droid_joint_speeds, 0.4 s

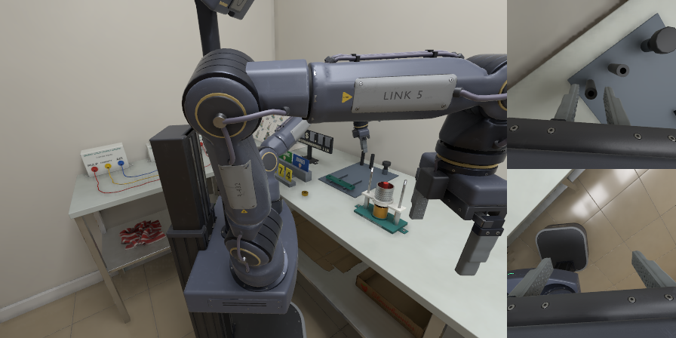R joints 18 -2 17 92 -19 89 0, 364 -315 314, 0 0 -100, 0 -100 0, 110. L joints 35 55 -1 30 -6 74 -43, 593 594 101, 24 -2 -97, -10 -99 0, 34. Torso joints 523. Base. Camera 110 -622 588, -8 90 -43, 100 6 -6

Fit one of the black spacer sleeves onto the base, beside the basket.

[0.00, 0.00, 0.00, 0.00, 0.00, 0.00, 0.00, 0.00, 0.03, 0.06, 0.00, 0.10, 0.00, -0.16, -0.01, 0.69, 0.000, 0.000, 0.000, 0.000]
